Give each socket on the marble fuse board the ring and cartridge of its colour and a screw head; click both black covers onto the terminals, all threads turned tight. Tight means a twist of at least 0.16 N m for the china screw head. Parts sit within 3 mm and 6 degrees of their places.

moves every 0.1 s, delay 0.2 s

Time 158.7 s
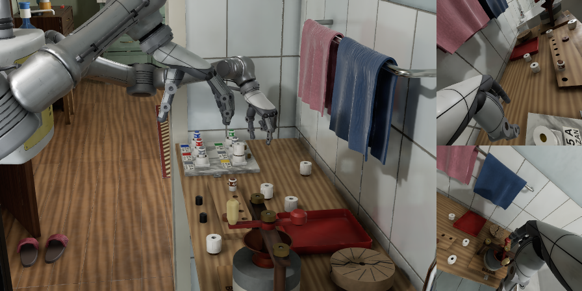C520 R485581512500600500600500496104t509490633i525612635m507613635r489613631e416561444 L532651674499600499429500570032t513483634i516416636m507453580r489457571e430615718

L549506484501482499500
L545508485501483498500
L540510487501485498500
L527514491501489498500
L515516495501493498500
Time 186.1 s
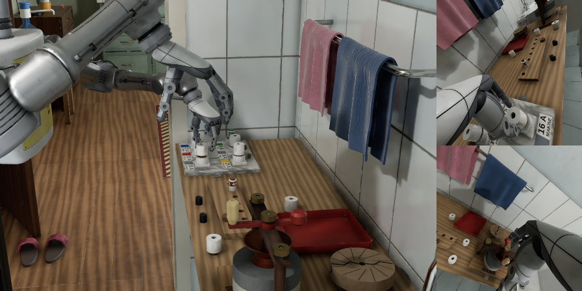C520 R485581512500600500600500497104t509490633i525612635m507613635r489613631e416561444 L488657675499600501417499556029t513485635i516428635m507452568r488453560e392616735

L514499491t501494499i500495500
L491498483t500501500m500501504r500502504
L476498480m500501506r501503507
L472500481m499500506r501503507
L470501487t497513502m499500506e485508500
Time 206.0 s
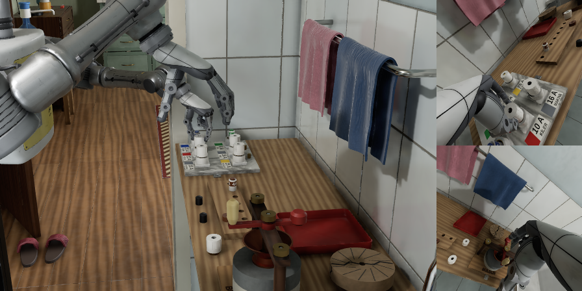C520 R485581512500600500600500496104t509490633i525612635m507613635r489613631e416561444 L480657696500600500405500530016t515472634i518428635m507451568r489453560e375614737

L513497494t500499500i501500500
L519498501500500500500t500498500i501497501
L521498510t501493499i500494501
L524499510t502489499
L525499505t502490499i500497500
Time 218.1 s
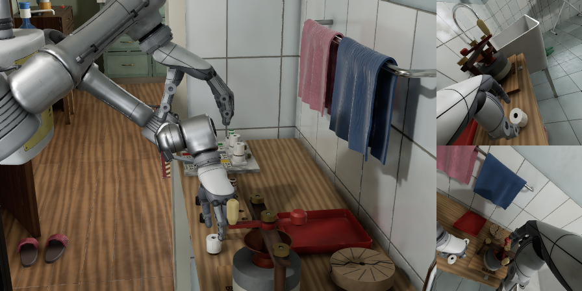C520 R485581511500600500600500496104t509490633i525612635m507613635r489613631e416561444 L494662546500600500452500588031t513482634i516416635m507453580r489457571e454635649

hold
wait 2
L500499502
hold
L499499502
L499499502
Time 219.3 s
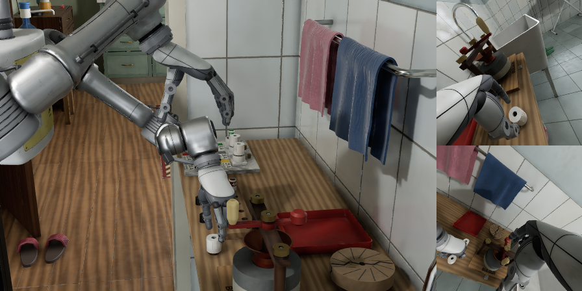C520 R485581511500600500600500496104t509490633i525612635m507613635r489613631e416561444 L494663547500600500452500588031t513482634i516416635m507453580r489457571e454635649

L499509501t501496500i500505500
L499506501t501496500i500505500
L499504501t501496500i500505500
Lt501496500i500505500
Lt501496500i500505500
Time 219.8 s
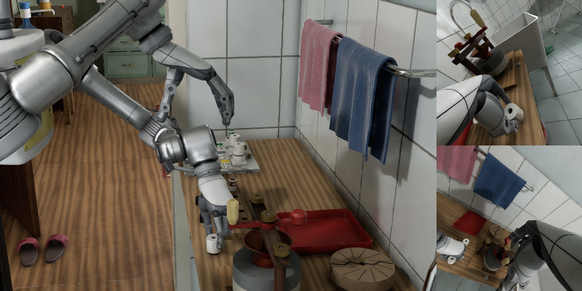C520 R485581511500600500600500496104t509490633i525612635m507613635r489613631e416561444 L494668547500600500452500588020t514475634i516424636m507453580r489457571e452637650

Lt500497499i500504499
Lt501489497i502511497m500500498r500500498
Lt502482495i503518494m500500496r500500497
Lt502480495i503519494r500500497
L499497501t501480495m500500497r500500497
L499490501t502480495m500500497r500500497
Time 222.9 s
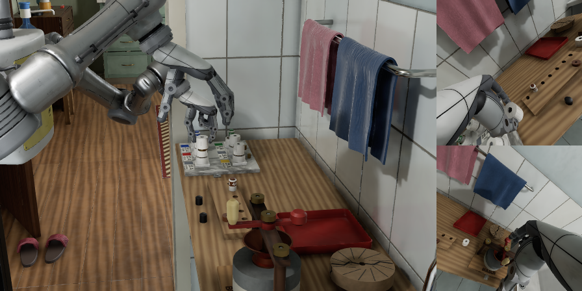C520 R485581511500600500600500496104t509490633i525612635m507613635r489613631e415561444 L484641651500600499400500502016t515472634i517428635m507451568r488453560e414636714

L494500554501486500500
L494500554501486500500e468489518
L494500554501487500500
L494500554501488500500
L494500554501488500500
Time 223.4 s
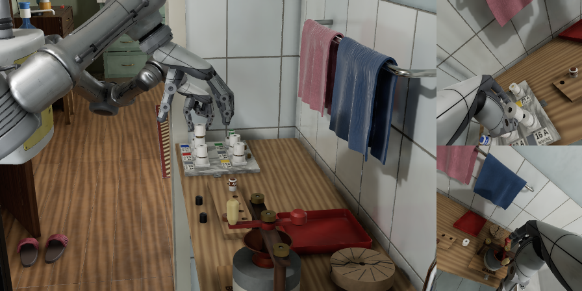C520 R485581511500600500600500496104t509490633i525612635m507613635r489613631e416561444 L481642680500600499403500475016t515472634i517428635m507451568r488453560e396632725

L494501552501489500500
L494503546501491500500
L495506539501493500500
L497510526501495500500
L498512513
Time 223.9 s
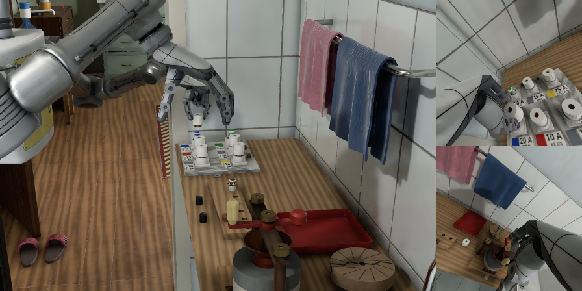C520 R485581512500600500600500496104t509490633i525612635m507613635r489613631e416561444 L478642708500600499410499456016t515472634i517428635m507451568r488453560e381628730

L498511505501499499500
L498509501
L499505499
hold
hold
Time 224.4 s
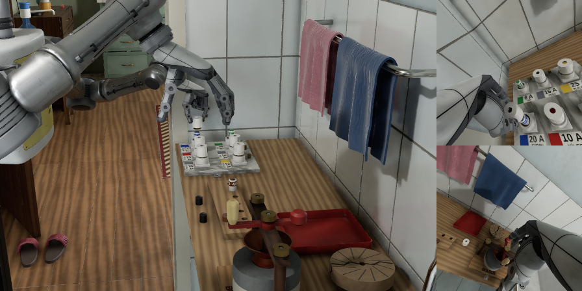C520 R485581512500600500600500496104t509490633i525612635m507613635r489613631e416561444 L477648716500600500412500452016t515472634i517428635m507451568r488453560e376630729

hold
hold
hold
L499499499
L499499498
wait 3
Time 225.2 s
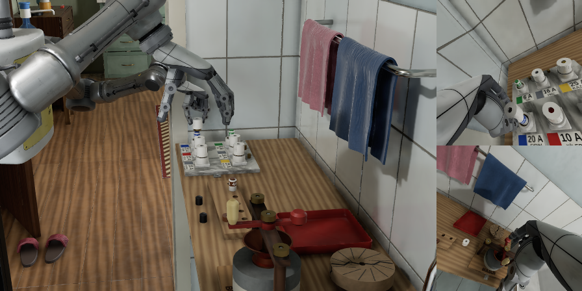C520 R485581512500600500600500496104t509490633i525612635m507613635r489613631e416561444 L477649715500600500412500452016t515472634i517428635m507451568r488453560e376631729

hold
L498499501
L498500501
L498502501
L499504500
L499504500
L499504500
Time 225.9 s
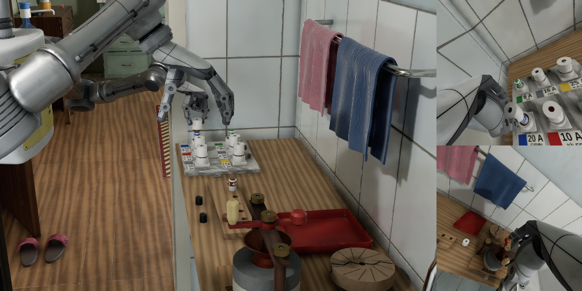C520 R485581512500600500600500496104t509490633i525612635m507613635r489613631e416561444 L477650716500600500412500452016t515472634i517428635m507451568r488453560e375631729

L499505500
L499505499
L499504499
L499504500
L499505500
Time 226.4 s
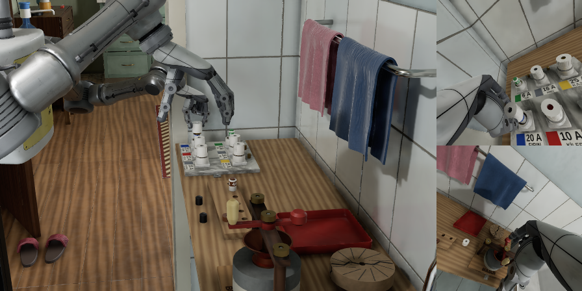C520 R485581512500600500600500496104t509490633i525612635m507613635r489613631e416561444 L477653716500600500412500452016t515472634i517428635m507451568r488453560e374632728

L499505500
L499504500
L499504500t505480495i501518495
L499504500500500500500t505480495
L499504499t505480495
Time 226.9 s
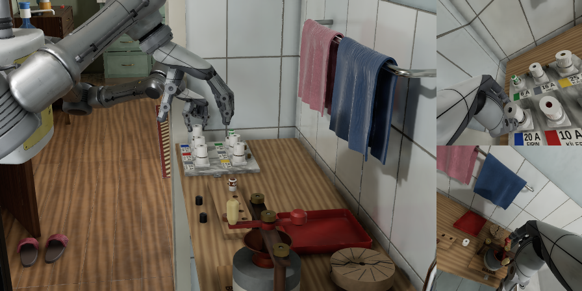C520 R485581512500600500600500496104t509490633i525612635m507613635r489613631e416561444 L477656716500600500412500452016t515472634i517428635m507451568r488453560e373633727

L499504499t505481495
L499503500t505481495
hold
hold
hold
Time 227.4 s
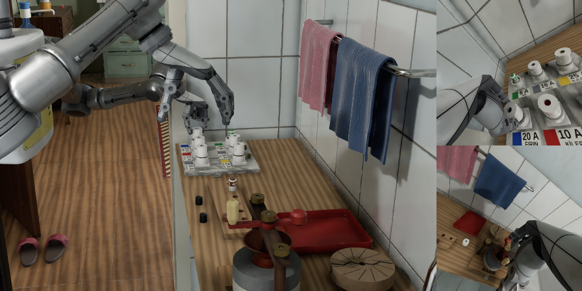C520 R485581511500600500600500496104t509490633i525612635m507613635r489613631e416561444 L477658716500600500412500452016t515472634i516427635m507451568r488453560e373634726

L508498504t502490498i501510498
L515496509t500499500i500500501
L512497517t501497499i500496500
L507498524
L509498525t502487499i499496500
L513498520t502489499
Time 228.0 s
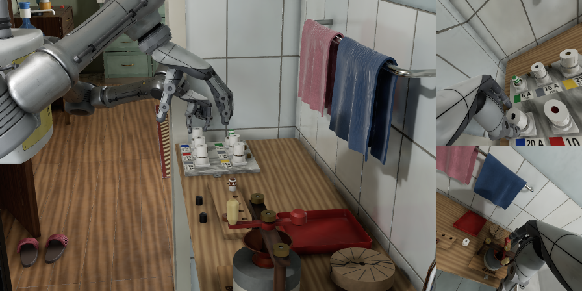C520 R485581511500600500600500496104t509490633i525612635m507613635r489613631e416561444 L480657719499600500413500452030t512486635i516429636m507451567r488453560e376633727

L512499498t500499499i500495500m500500501r500501501
L508499476t500502500m500501506r500502505
L506498468t500503500r501503507
L502500466t498510502m500500506r501502507
L493501470t497516503m500501505
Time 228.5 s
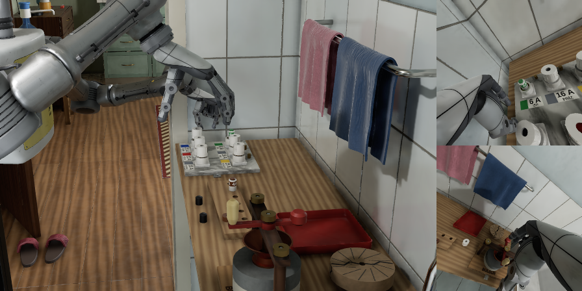C520 R485581512500600500600500496104t509490633i525612635m507613635r489613631e416561444 L487657723500600500412500452015t516469632i516422635m507452570r488454562e380632727

L485500479t497517502
L484500502e488498503
L489500523t500500499m500500502r500500501e485491508
L493500531t500496500r500500502
L496500532t502489500
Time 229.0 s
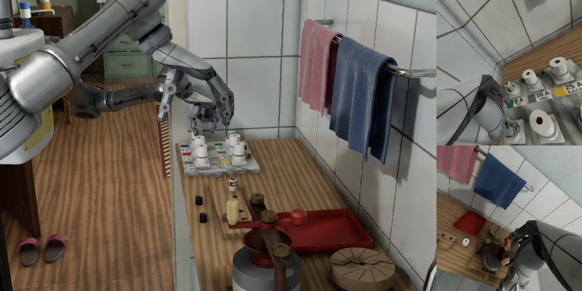C520 R485581511500600500600500496104t509490633i525612635m507613635r489613631e416561444 L483657712500600501413500452028t513481634i516421635m507453577r489456569e380635725

L505500529500500500500t503483500
L513499521t503483499
L513499498t501492499m500500501
L508499477t500501500
L505498469t499504500
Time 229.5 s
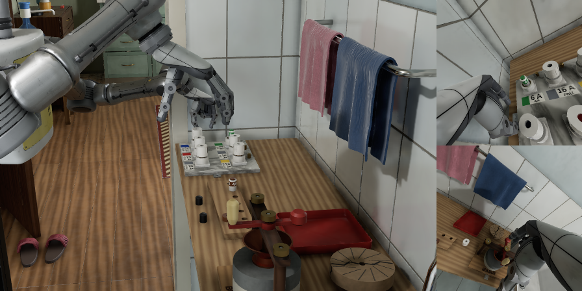C520 R485581512500600500600500496104t509490633i525612635m507613635r489613631e416561444 L484658727500600500413499451022t514475634i516421635m507453579r489456571e378631728

L502500467t498510501
L493501470t497516502
L485500479t497517502
L485500502t498512501
L489500523t500501500
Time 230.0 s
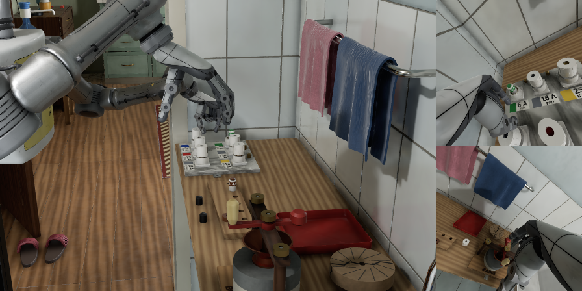C520 R485581512500600500600500496104t509490633i525612635m507613635r489613631e416561444 L487657713500600500413500452018t515472633i516421635m507453580r489456571e384635725

L493500530t500496500r500500501
L496500532t502489500
L505500529t503483500
L513500521t503482499
L512499498t501492499
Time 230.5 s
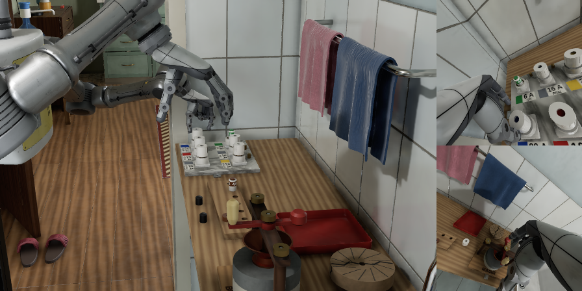C520 R485581511500600500600500496104t509490633i525612635m507613635r489613631e416561444 L481658722500600500413500451035t512489634i516421635m507453580r489456571e376633727

L508498476t500501500
L505498469t499504500
L502500467t498510501e513506494
L493501470t497516503
L485501480t497517503
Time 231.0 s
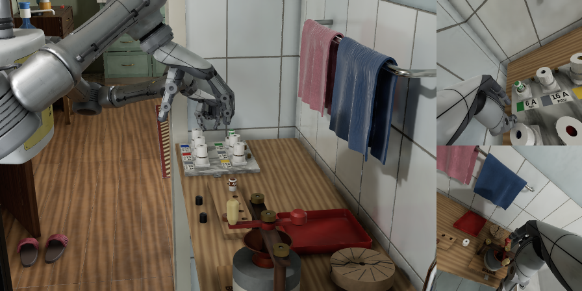C520 R485581512500600500600500496104t509490633i525612635m507613635r489613631e416561444 L487657720500600500413500451010t516464632i516421635m507453580r489456572e382634726

L485500502t498512501
L489500523t500501500
L493500531t501496499
L496500531t502488499
L505500528t503483499
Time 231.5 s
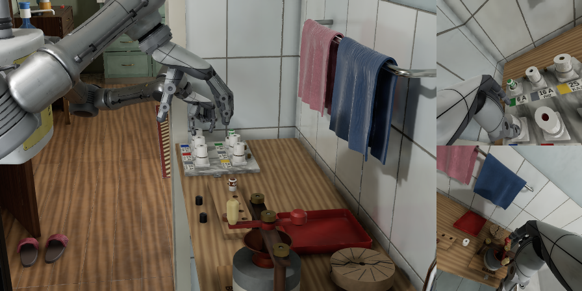C520 R485581511500600500600500496104t509490633i525612635m507613635r489613631e415561444 L482658715500600500413500451034t512488634i516421635m507453580r489456572e378634726

L513499521t503483499
L513499499t501492499
L508499476t500501500
L505498468t499504501
L502500467t498510502
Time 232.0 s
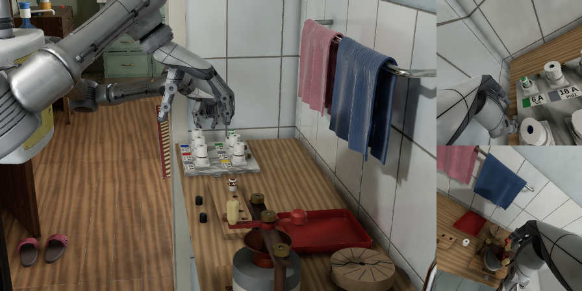C520 R485581512500600500600500496104t509490633i525612635m507613635r489613631e416561444 L486658726499600500413499451019t515473633i516421635m507453580r489456572e379632728

L494502470t497516503
L486501476t497518503
L488500487t497514501
L494500496t500501500
Lt501496499
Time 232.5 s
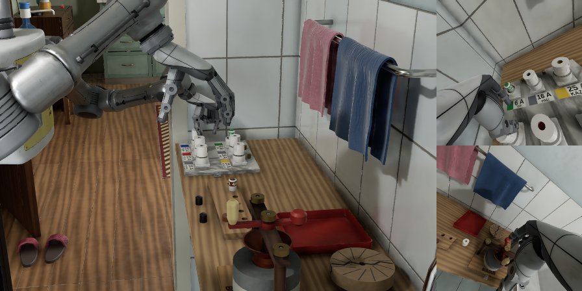C520 R485581511500600500600500496104t509490633i525612635m507613635r489613631e416561444 L485658711500600500413500451025t514478634i516421635m507453580r489456572e382636724

hold
hold
Lt500499500
L498498507t500498500i500503500
L495499521t500496500i500504500
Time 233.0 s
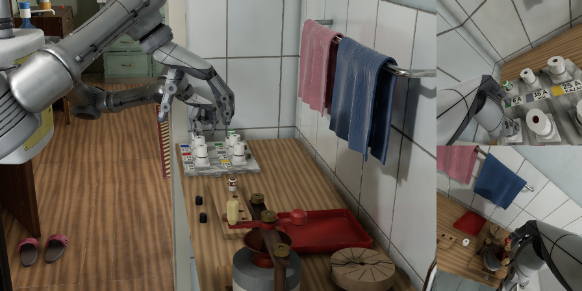C520 R485581512500600500600500496104t509490633i525612635m507613635r489613631e416561444 L484658710500600500413500451025t514478634i516421635m507453580r489456572e382636724

L489500522i500504500
L482501512t500500501i500504500
L481502509t500501500i500504500e482496504
L488503507t500501500i500504500
Li500504500
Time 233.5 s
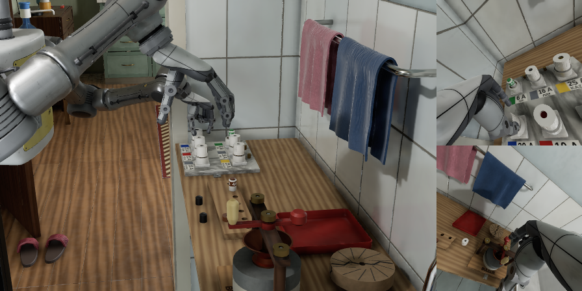C520 R485581510500600500600500496104t509490633i525612635m507613635r489613631e415561443 L481658713500600500413500451022t514477634i516425635m507453580r489456572e377635725

Lt501494499r500500499
L500498498500513500500t501486497i501510497m500500498r500500497
L499499499500534500500t502478495i503518494m500500496r500500497
L498498500500536499500t501482496i503517494r500500497
L498498500500519499500t501482496i503518494m500500497r500500497
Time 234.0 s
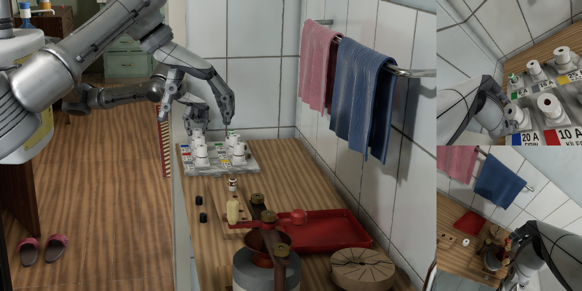C520 R485581512500600500600500497104t509490633i525612635m507613635r489613631e416561444 L478659716500600500409500458018t514475634i516429635m507453579r489456570e372633727

Lt501481495i504522493m500500497r500500497
Lt501478494i504525492m500500497r500500497
Lt501478494m500500497r500499497
L499498500500511500500t501478493i504524491m500500497r500499497
L499499500500529500500t501478493m500500497r500499497
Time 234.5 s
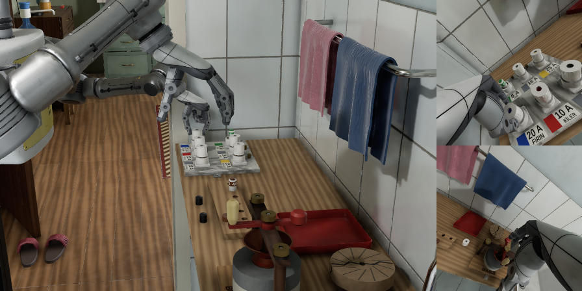C520 R485581512500600500600500496104t509490633i525612635m507613635r489613631e416561444 L478659716500600500401500489016t515473634i516429635m507453573r489456565e367625732

L499498499499531500500t501478493m500499497
L499498499499517499500t501479494r500499498
Lt500480495i504523492m500499498
Lt500480494r499499499
Lt500480494i504524491
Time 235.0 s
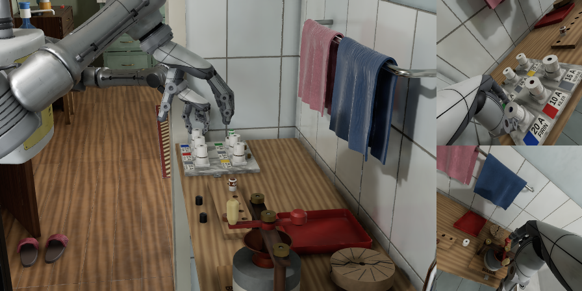C520 R485581512500600500600500496104t509490633i525612635m507613635r489613631e416561444 L478659717500600500402500522014t515471633i516429635m507452569r489455561e367616736

Lt500490498i502512497
L499497496t500501500i500501500m500500501r501500500
Li500499500
hold
Lt500499500i500500499
L499498498t500500499i500499500
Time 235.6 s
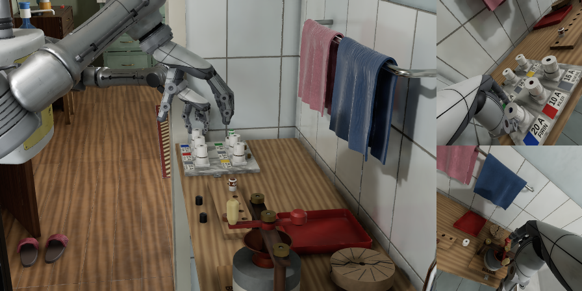C520 R485581512500600500600500496104t509490633i525612635m507613635r489613631e416561444 L478659716500600500403500523018t515474634i516427636m507452568r489454560e367616736

Lt499503500i500495500r500501501
Lt499504500i500494500m500501505r500502505
Lt499504500m500502508r500501506
L499494500500500501500i500497500m499501508r500501506
L499485500t499505500i500495500m499500506r500501506
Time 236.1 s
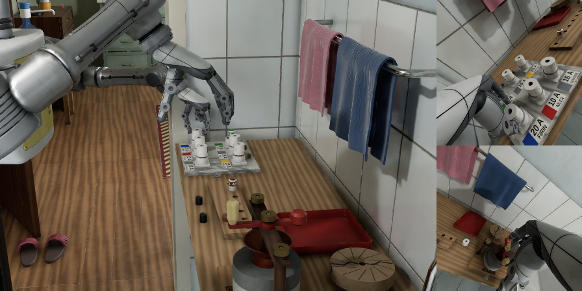C520 R485581512500600500600500496104t509490633i525612635m507613635r489613631e416561444 L478658715500600500403500523024t514477634i516422635m507452570r490455562e367616736

L500480496t499503500
L501482490m500499502
L504487479500502500500r500500501
L508491466500503500500m500500501
L511494456500503500500
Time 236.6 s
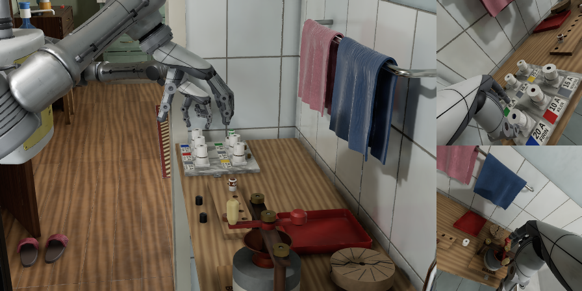C520 R485581512500600500600500496104t509490633i525612635m507613635r489613631e416561444 L478652713500600500403500523031t513482633i516416635m507453579r490456570e369612738

L512497451500504500500
L512498450499504499500e533517490
L512498449499504499500e535520487
L512499449500505500500e538518486
L512499450500505500500
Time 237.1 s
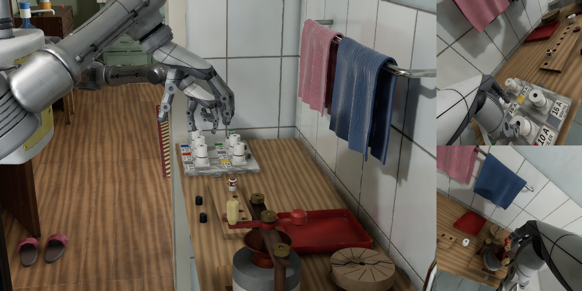C520 R485581512500600500600500496104t509490633i525612635m507613635r489613631e416561444 L485649690500600500404500529032t513482633i516416635m507453580r490456571e383616736

L512499449499505500500
L512499449499505500500
L511499450499505499500
L512499450499506499500
L512499450500506500500
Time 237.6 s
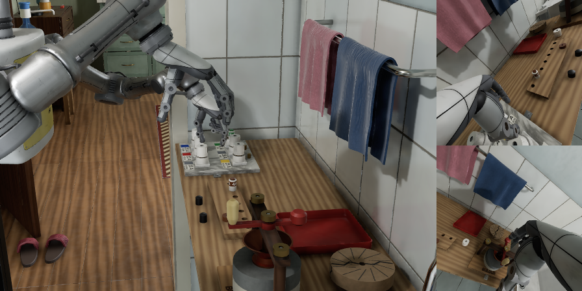C520 R485581512500600500600500496104t509490633i525612635m507613635r489613631e416560444 L492649662499600500408499538032t513482633i516416635m507453580r490456571e404625726

L512499450500506500500
L512499450499506499500
L512499450499505499500
L512499450499505500500
L511499450500506500500
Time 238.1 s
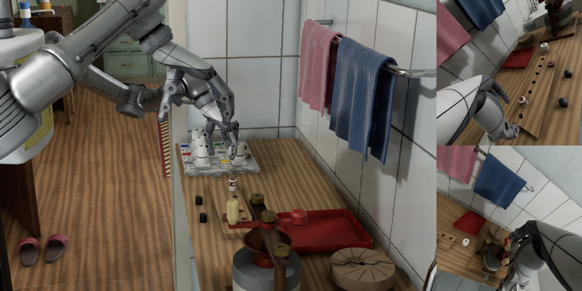C520 R485581511500600500600500496104t509490633i525612635m507613635r489613631e416560444 L499649634500600500412500548032t513482633i516416635m507453580r490456571e425632710

L512499450500506499500
L512498450499506499500
L512498450499505499500
L512499451499505499500
L512499451499505500500
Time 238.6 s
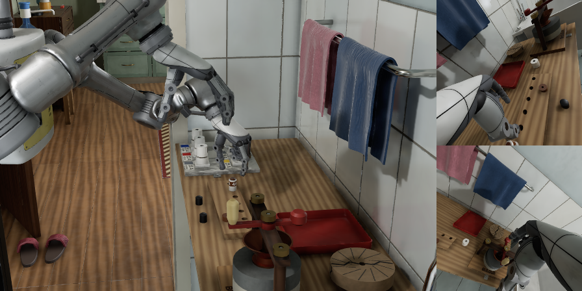C520 R485581511500600500600500496104t509490633i525612635m507613635r489613631e415560444 L506649606499600501418499557032t513482633i516416635m507453580r490456571e443633689

L512499451499505500500
L512499451499505499500
L512499451499505499500
L512500452499504499500
L512502452499504499500
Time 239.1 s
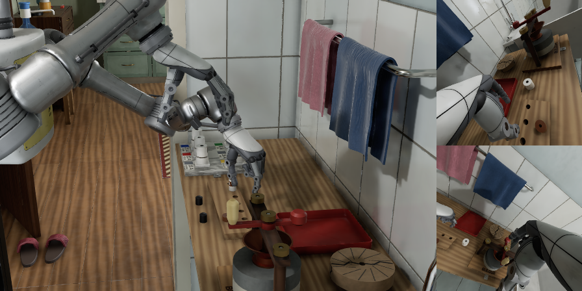C520 R485581511500600500600500496104t509490633i525612635m507613635r489613631e415560444 L514649578499600501424499565032t513482633i516416635m507453580r490456571e455631666

L510509456499503499500
L509517464499503499500
L506522476
L503522488499501499500
L501519497499501500500
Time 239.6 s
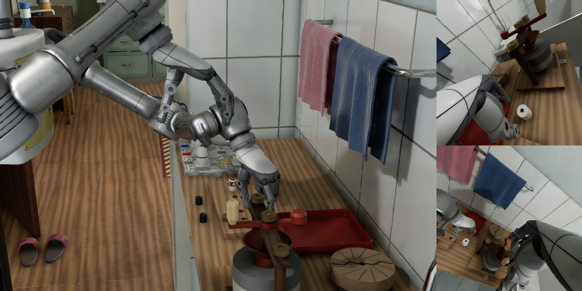C520 R485581511500600500600500496104t509490633i525612635m507613635r489613631e416560444 L520654553500600501429499571032t513482633i516416635m507453580r490456571e460626644

L500514501
L500508502
hold
hold
hold
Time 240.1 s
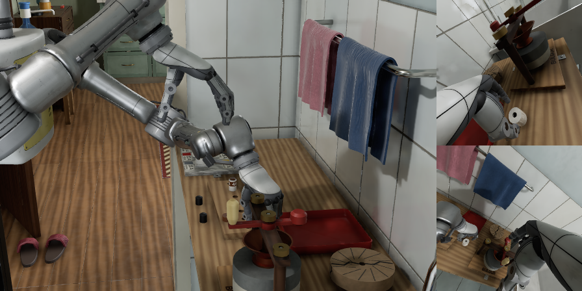C520 R485581511500600500600500496104t509490633i525612635m507613635r489613631e416560444 L521663549499600500430499572032t513482633i516416635m507453580r490456571e458629641

hold
L499499502
L499499503
hold
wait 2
L499504501t500497500i500503500
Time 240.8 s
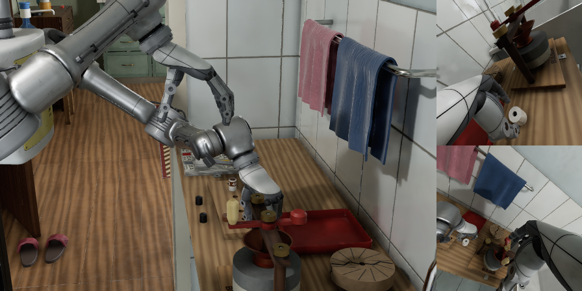C520 R485581511500600500600500496104t509490633i525612635m507613635r489613631e416560444 L521663550500600500430500572032t513482633i516416635m507453580r490456571e458629641

L499510501t501496500i501505500
L499511501
L499509501t500497500i500504500
L499507501i499504500
L499504501t500498500
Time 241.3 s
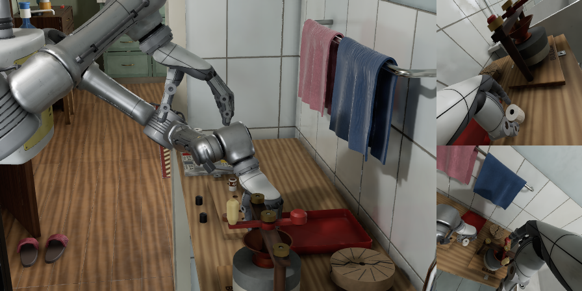C520 R485581511500600500600500496104t509490633i525612635m507613635r489613631e416560444 L521667550499600500430499572026t514479633i517420635m507453580r490456571e457631641

Lt500497500i500504500
Li500504500
L498499500t500497500i500505500
Lt500497500i500505500
L499499501i500505500
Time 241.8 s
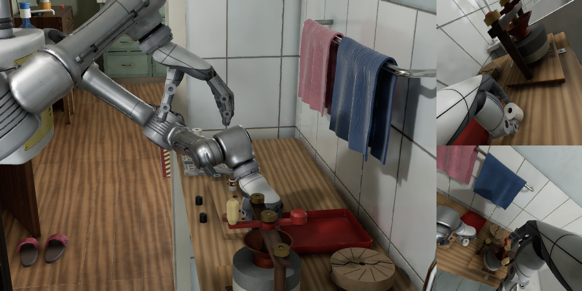C520 R485581511500600500600500496104t509490633i525612635m507613635r489613631e416560444 L521669550500600500430499572020t514475634i516425635m507453580r490456571e456632641

Li501503499
L499498501t501490498i502510497m500500498r500500498
L499490501t501483496i502517495m500500496r500500497
L499479501500499499500t501480495i502518495r500500497
L499466504500496499500t501480495i502518495m500500497r500500497
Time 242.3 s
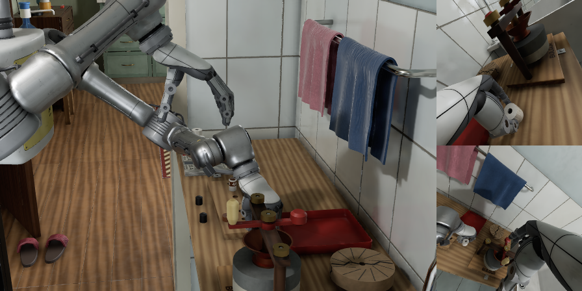C520 R485581511500600500600500496104t509490633i525612635m507613635r489613631e416560444 L521668550499600500430499572017t515474634i517429635m507453579r490456570e456632641

L499456508500494500500t502480495m500500497r500500497e511483504
L498454517500492501500t502480495m500500497r500500497e514479513
L497459526500491501500t502481495m500500497r500500497e510484519
L497470538500490500500t501481495m500500497r500499497e503494525
L495482547500489500500t501481495i503519494m500500497r500499497
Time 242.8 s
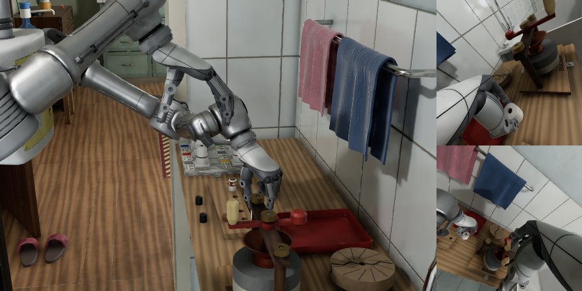C520 R485581511500600500600500496104t509490633i525612635m507613635r489613631e416560444 L521648555500600500423500564016t515473634i516429635m507453573r490456565e461625645

L495492552500488500500t501481495m500500497
L495497554500488501500t501481495m500499498r499499498
L495499555501487501500t501481495m500499498e490505537
L495500555501486501500t501481495m500499499r500498499e490500540
L495500555501486501500t501481495m500499499e488501537
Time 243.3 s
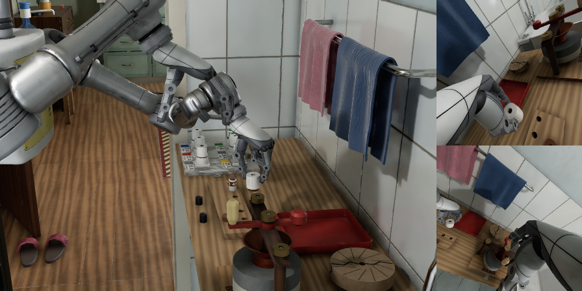C520 R485581511500600500600500496104t509490633i525612635m507613635r489613631e415560444 L519641581500600499411501546016t515473634i516429635m507452569r489455561e458627662

L495500555501486500500t501481495r500499500e485504534
L495500555500486500500t501481495
L495500555500485501500t501481495
L495500555501485501500t501481495
L495500555501485500500t501481495
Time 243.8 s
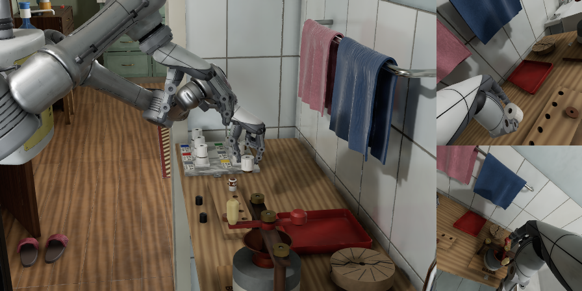C520 R485581511500600500600500496104t509490633i525612635m507613635r489613631e415561444 L516641610501600499402501521017t515473634i516429635m507451568r489453560e450629683

L495500555501485500500t501481495
L495500555501485501500t501481495
L495500555500485501500t501481495e480497527
L495500555500485500500t501481495e479496527
L495500555501485500500t501481495
